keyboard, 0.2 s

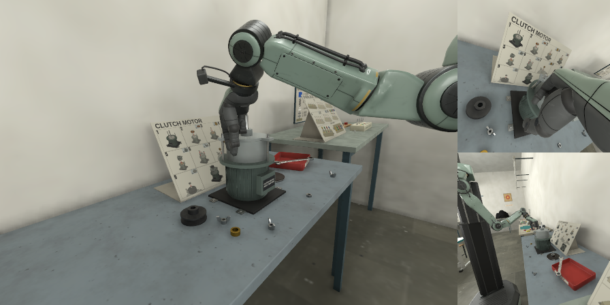R 2 127 575, 0 100 1, -20 -1 98, 21, tips 19 28 149, 20 85 150, 8 52 90, -13 48 79. Base. Camera 337, -1 24 97, 100 4 0

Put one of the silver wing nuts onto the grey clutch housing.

> a5 f28 s13 e5 x7 thumb 0 4 -1 index 1 -5 -1 middle 0 0 -1
